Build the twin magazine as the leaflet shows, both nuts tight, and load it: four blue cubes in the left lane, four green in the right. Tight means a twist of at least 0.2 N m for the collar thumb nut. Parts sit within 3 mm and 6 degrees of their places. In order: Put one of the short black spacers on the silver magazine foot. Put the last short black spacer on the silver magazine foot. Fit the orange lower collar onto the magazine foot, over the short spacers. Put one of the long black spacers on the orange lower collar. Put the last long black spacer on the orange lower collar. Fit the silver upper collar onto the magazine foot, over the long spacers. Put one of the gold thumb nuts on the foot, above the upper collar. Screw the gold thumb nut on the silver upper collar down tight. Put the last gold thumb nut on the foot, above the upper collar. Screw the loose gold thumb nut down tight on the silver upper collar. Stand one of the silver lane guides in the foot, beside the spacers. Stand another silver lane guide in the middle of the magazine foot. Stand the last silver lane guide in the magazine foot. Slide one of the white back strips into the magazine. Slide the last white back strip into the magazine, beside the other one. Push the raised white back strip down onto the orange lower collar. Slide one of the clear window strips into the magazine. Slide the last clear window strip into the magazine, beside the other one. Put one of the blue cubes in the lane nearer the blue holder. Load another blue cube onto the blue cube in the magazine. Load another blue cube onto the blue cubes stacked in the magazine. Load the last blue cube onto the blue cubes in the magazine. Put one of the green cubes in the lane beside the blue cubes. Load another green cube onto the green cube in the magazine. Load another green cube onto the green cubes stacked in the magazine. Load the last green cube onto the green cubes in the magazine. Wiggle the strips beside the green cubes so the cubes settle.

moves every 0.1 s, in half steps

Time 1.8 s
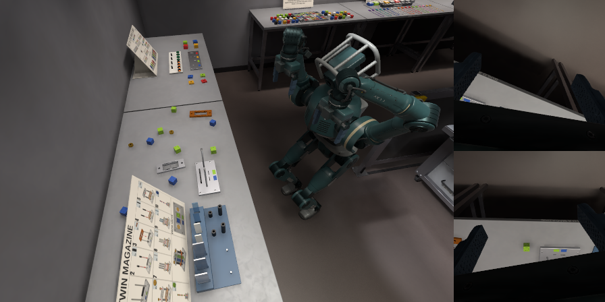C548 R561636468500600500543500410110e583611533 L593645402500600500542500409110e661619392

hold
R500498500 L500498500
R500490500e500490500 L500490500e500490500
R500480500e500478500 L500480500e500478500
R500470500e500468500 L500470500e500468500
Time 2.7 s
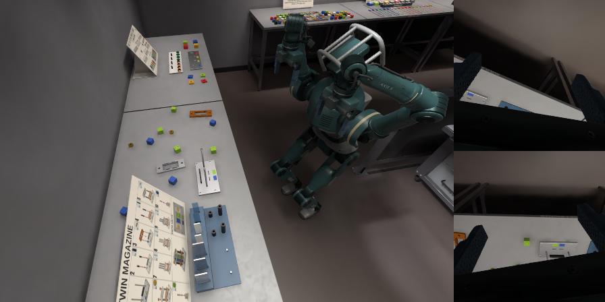C548 R561624469500600500543500410110e583600532 L593633402500600500542500409110e660608392

R500456500e502458499 L500456500e498458501
R500460500e500458500 L500460500e500458500
R500460500e500458500 L500458500e500458500
R500460500e498458501 L500460500e502458499
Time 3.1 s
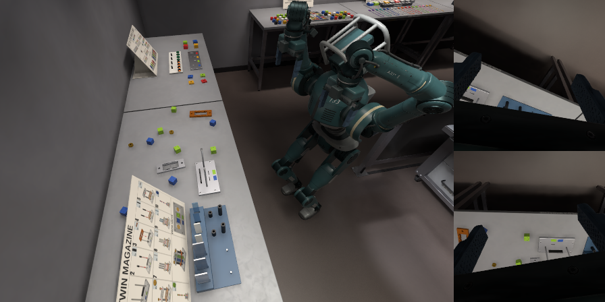C548 R561614469500600500543500410110e583591532 L593623402500600500542500409110e660599392

R500458500e500458500 L500460500e500458500
R500458500e500458500 L500458500e500458500
R500460500e500458500 L500458500e500458500
R500458500e500458500 L500458500e500458500
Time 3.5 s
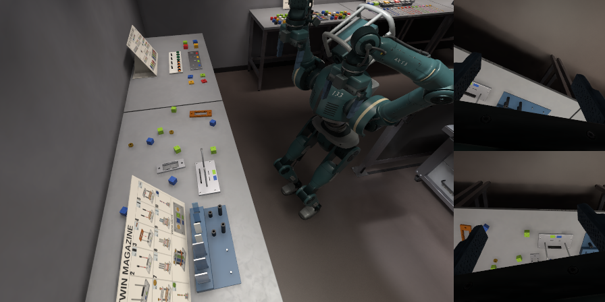C548 R561605468500600500543500410110e583582532 L593614402500600500542500409110e660589392

R500460500e500458500 L500462500e502460499
R500458500e500458500 L500460500e500458500
R500458500e500458500 L500458500e500458500
R500458500e500458500 L500456500e500458500
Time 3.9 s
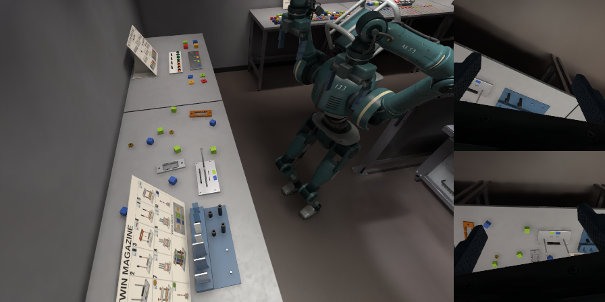C548 R561596469500600500543500410110e583573532 L593605402500600500542500409110e660580392

R500460500e500458500 L500458500e500458500
R500460500e500458500 L500460500e500458500
R500458500e500458500 L500460500e500458500
R500458500e500458500 L500458500e500458500
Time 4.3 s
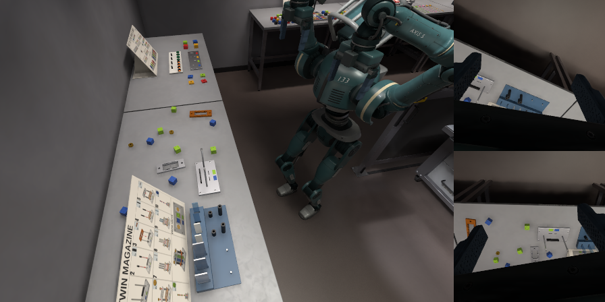C548 R561587469500600500543500410110e583564532 L593596402500600500542500409110e660571392

R500458500e500458500 L500458500e500458500
R500460500e500458500 L500460500e500460500
R500464500e500460503 L500464500e502460499
R500472500e499460506 L500472500e503462495
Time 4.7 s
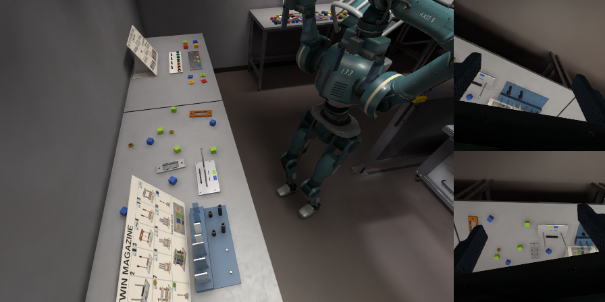C548 R561578469500600500543500410110e583555532 L593588402500600500542500409110e660562392

R500482500e499472506 L500482500e503476495
hold
hold
hold
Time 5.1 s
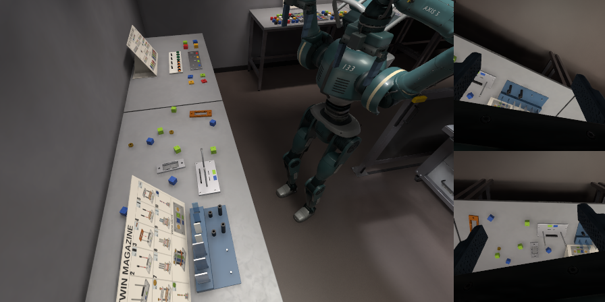C548 R561576469500600500543500410110e583551533 L593586402500600500543500409110e661559391

hold
hold
L502500496
L506502482498500501500
L512504461497500505500e524506491
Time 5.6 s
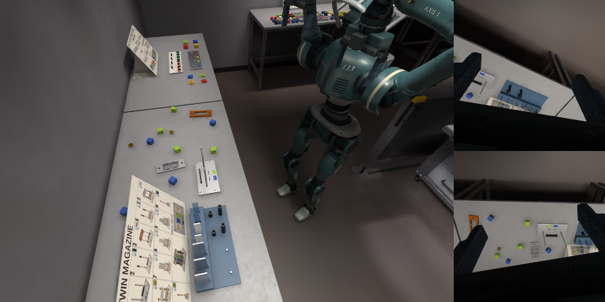C548 R561576469500600500543500410110e583551533 L593586401500600499542500409110e661560391

L518506441495498507500e535512486
L529512422494498508500e544518482
L538520404492500509500e555528475
L546530389492504509500e561536470
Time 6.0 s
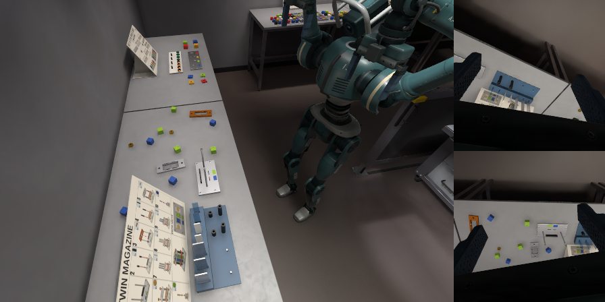C548 R561576469500600500543500410110e583551533 L599589385494600495543498410110e671564387

L554542383491506508500e564546468
L560558378489508506500e566558464
L563576381490512503500e563568463
L560594388492518499500e558578463
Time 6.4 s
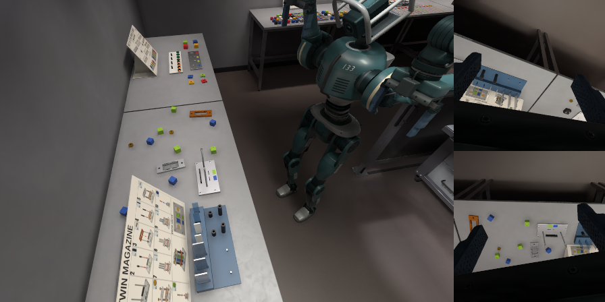C548 R561576469500600500543500410110e583551533 L611601359488599490537495407110e685576379

L554612399493526498500e551588461
L539624416492534496500e539594463
L522634435492540494500e526600463
L502640455492546494500e512602464
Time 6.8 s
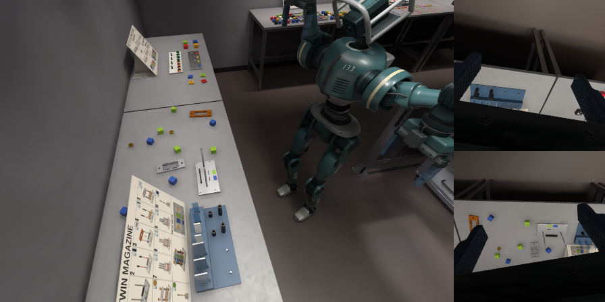C548 R561576468500600500543500410110e583551533 L619627341487598488514490401110e694597370

L480638475492554494500e499600467
L462632495491558492500e482598468
L455636511497554490500e467594470
L458640524504546486500e461590478
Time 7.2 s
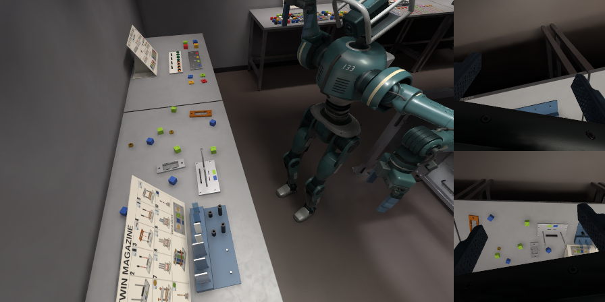C548 R561576469500600500543500410110e583551533 L612657339488599489473486405110e690618364

L462636536509542485500e459584482
L463622543507540486500e456572487
L464604548507536489500
L470586545505532491500
